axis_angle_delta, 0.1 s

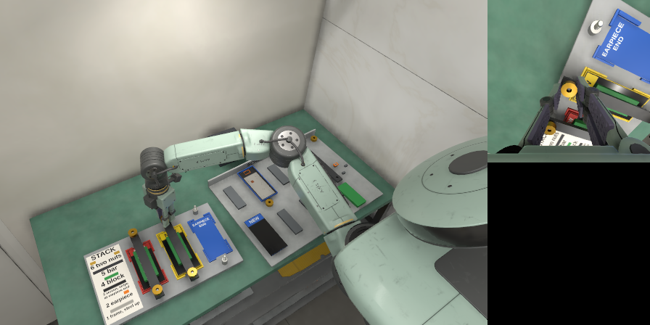R 720 316 67, 0 0 -100, -93 -36 0, 26. Base. Camera 62 479 1021, 56 -39 -73, -53 -84 4

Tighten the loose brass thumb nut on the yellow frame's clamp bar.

rotation: 0.00 0.00 -1.00 18.0; gripper: 3.3
base: 0.0 0.0 0.0
